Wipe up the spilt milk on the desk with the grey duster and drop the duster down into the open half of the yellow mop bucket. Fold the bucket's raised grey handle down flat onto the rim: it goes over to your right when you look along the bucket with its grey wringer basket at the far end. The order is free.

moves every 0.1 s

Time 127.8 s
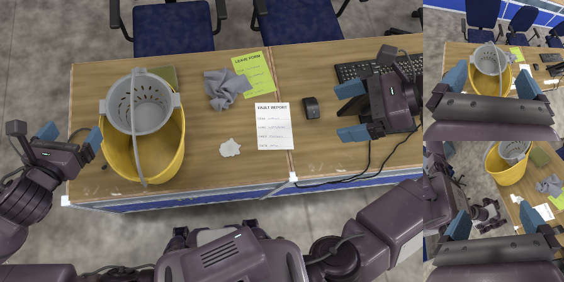C572 R559634308422563498515523596094e644671285 L422649304516545588599490487094e353671221

hold
R496501501499501500500 L497499500
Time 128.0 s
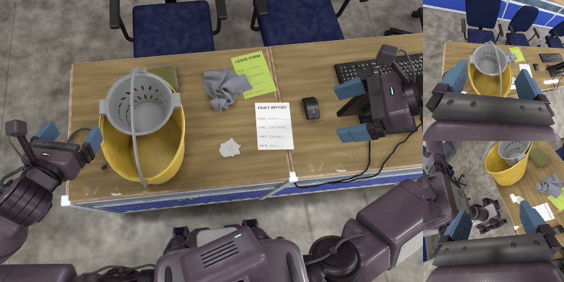C572 R559634308422563498515523596094e644671285 L422649304516545588599490487094e353671221

R490503502498503499500 L494497499
R478507505497506498500 L487493499
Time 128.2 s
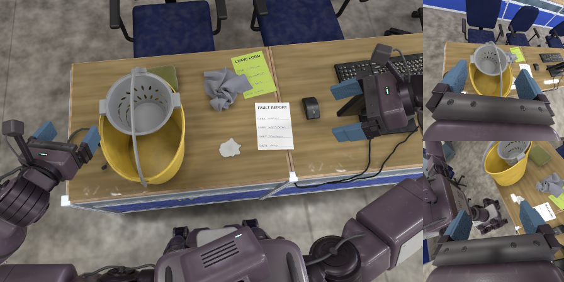C572 R556635308423563498518525595094e644671285 L420649304516545588599490487094e352672221

R465511507495509497500 L480489498
R454514510493512497500 L475488498
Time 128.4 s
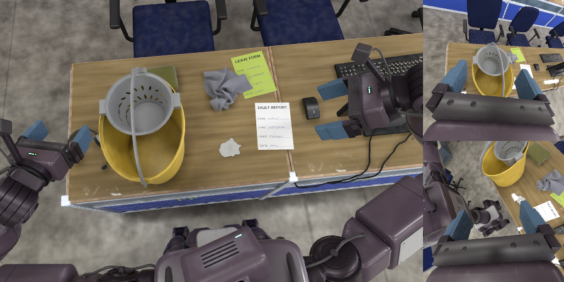C572 R548637310424565501525528593094e642668287 L416646303516545588599490487094e352674221

R448516511492514497500 L473487498
R445517512492516496500 L474486498
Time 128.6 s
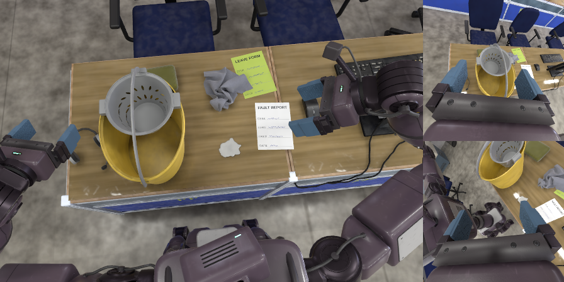C572 R538641312426567505535532588094e638664292 L410644303517545588599490487094e352678221

R444518511492516496500 L475486497
R444518511492516496500 L478488498
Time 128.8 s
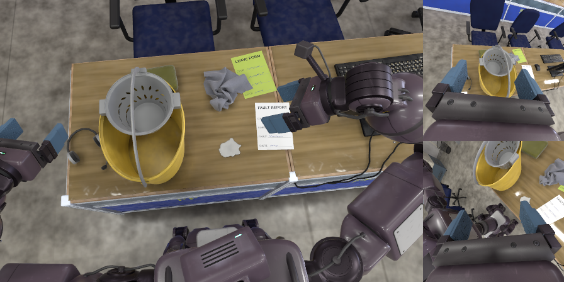C572 R526644314429570509546536582094e632661299 L405641302516546587599490487094e352680221

R444518511492515497500 L484492499
R444517511492515497500 L491495500
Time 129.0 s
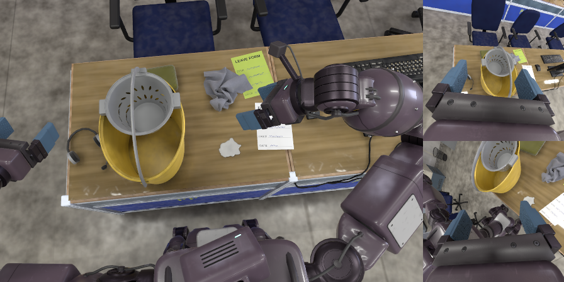C572 R515648317432573512555539574094e624658306 L403640302517546587599490487094e352681221

R445517511491516496500
R444517511491516496500
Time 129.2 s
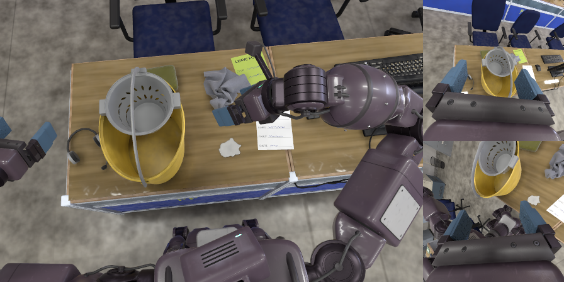C572 R504652319436576514564541565094e614656312 L402639302516546587599490487094e352681221

R444517510492516496500
R444517510492515496500
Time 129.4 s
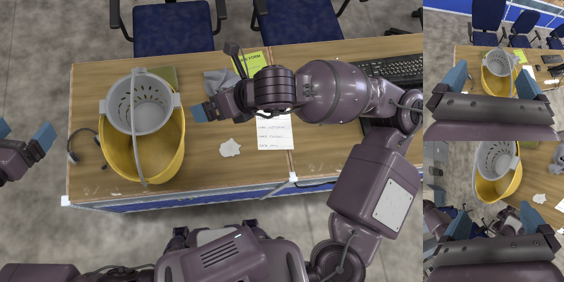C572 R493655321440579516571543556094e603653318 L402639302516546587599490487094e352681221

R444517510492515496500
R444517510492515496500 L500500499
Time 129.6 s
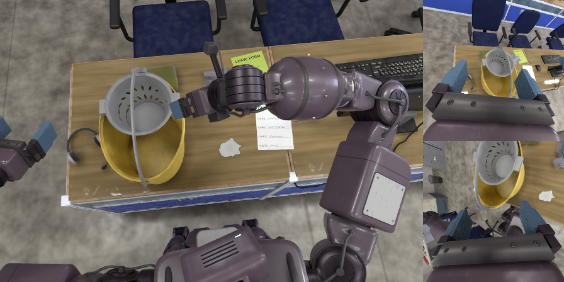C572 R482659323444581517578543546094e591651321 L402639302516546587599490487094e352681221

R444517509492516496500
R444517509492516496500
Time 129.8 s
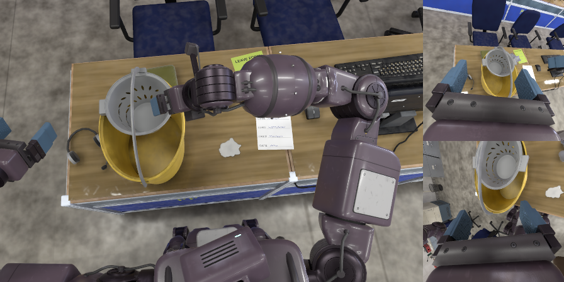C572 R471662325449584518584543534094e579650324 L402639302516546587599490487094e352681221

R443517508492516497500
R445516508492515497500
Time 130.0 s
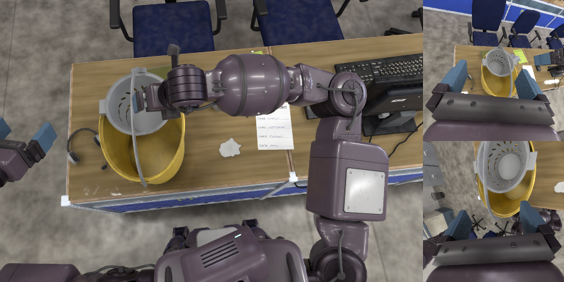C572 R459666326453586519588543522094e567649325 L402639302516546587599490487094e352681221

R449515507492514497500
R460512506494511497500
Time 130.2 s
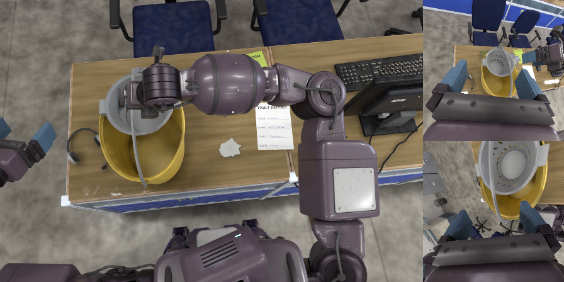C572 R449669328457589518590541512094e556649324 L402639302516546587599490487094e352681221

R473508504496507498500 L500500500
R486504503498504499500
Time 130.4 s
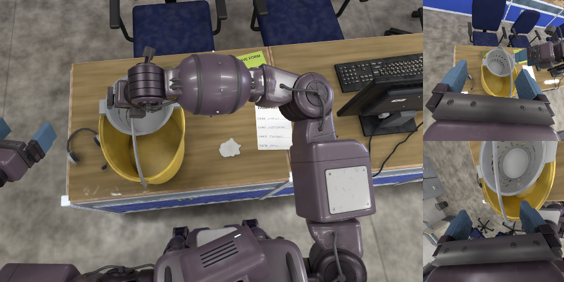C572 R445670328459590518591540507094e549648323 L402639302516546587599490487094e352681221

hold
hold
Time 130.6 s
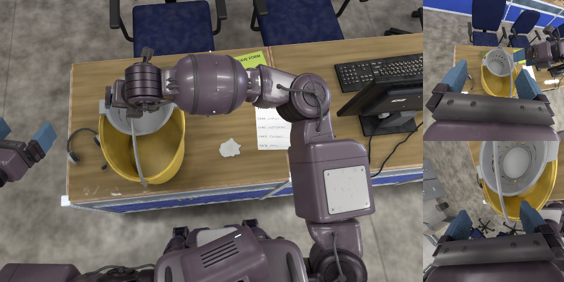C572 R444670328460590518592540506094e547649323 L402639302516546587599490487094e352681221

R500500500
hold
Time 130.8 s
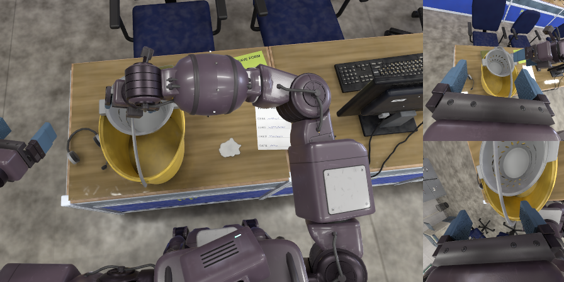C572 R444670328460590518591540506094e547649323 L402639302516546587599490487094e352681221

R499501500500500500460
R498506501500500500460
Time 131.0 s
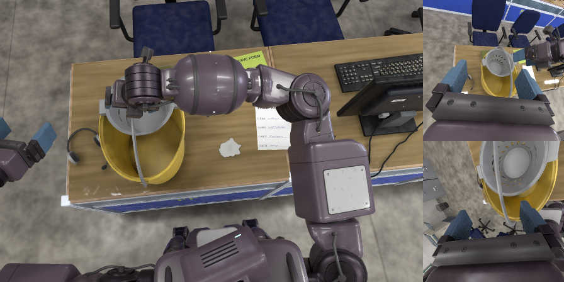C572 R444670328460590518591540506094e547649323 L402639302516546587599490487094e352681221

R496513502500500501460
R494524503
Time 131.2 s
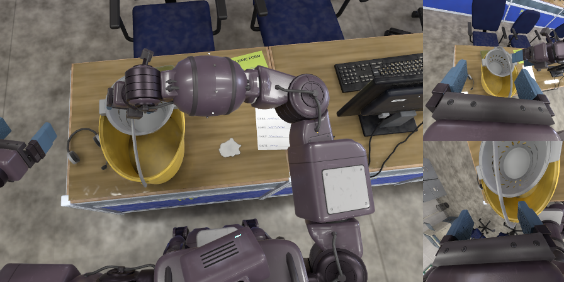C572 R443674329459589518591541506080e547650323 L402639302516546587599490487094e352681221

R492531504500500500460
R490535504500500500460
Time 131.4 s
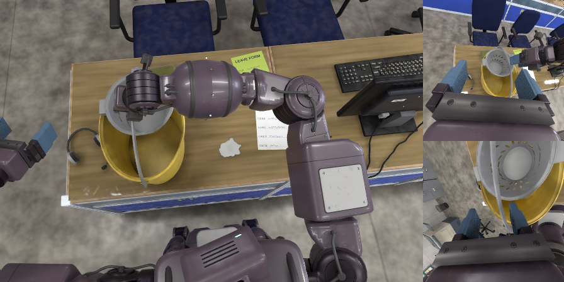C572 R441680330459590518591540506051e546653324 L402639302516546587599490487094e352681221

R491535504500500500473
R496531504501500501500
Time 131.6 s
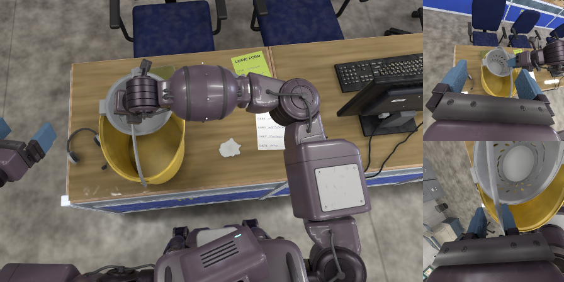C572 R440688330459590518591540506031e545657324 L402639302516546587599490487094e352681221

R503525504500500502500
R514516504500500503500
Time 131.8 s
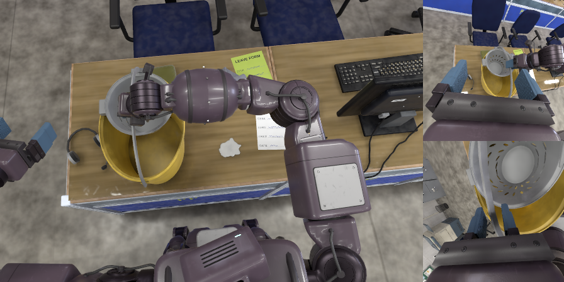C572 R441692331458589518591542506031e546661325 L402639302516546587599490487094e352681221

R525510504500500504500
R531508504500500505500
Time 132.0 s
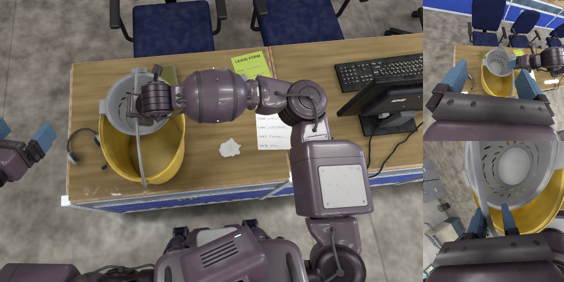C572 R446694332455587518589545506031e551663326 L402639302516546587599490487094e352681221

R532511504499500505500
R530514504499500505500
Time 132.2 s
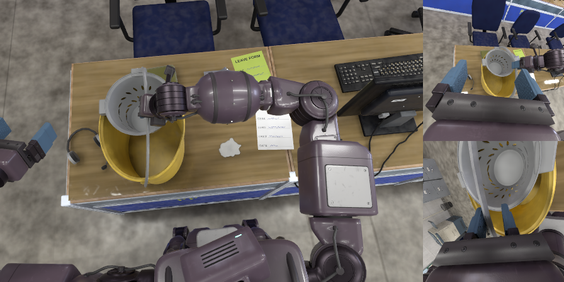C572 R453696333452586518588548506031e559666327 L402639302516546587599490487094e352681221

R529517503499500505500
R527520503499500505500
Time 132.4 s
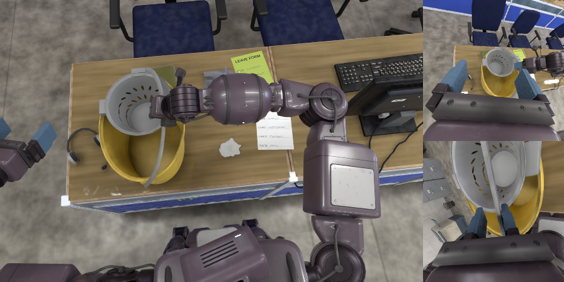C572 R458700333449584517586551506031e567669328 L402639302517546587599490487094e352681221

R526522503499500505500
R523525503499500505500
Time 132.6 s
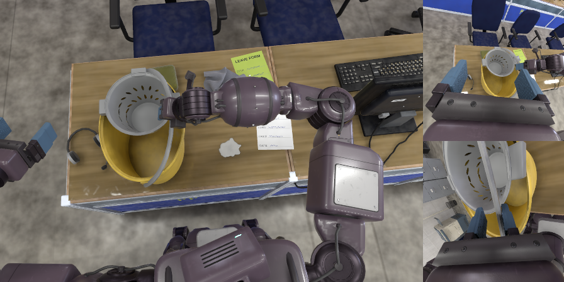C572 R463704334446582517584554505031e573674327 L402639302516546587599490487094e352681221

R520525503500500505500
R514521502500500504500
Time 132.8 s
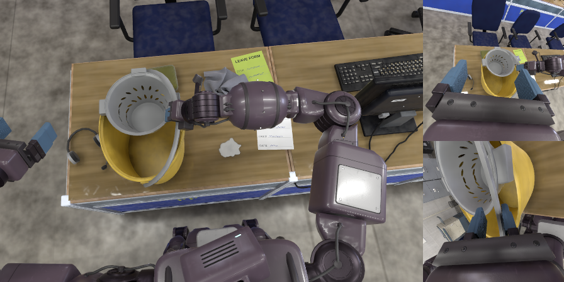C572 R467709334443580517582557505031e579678326 L402639302516546587599490487094e352681221

R509514501500499503500
R504507500
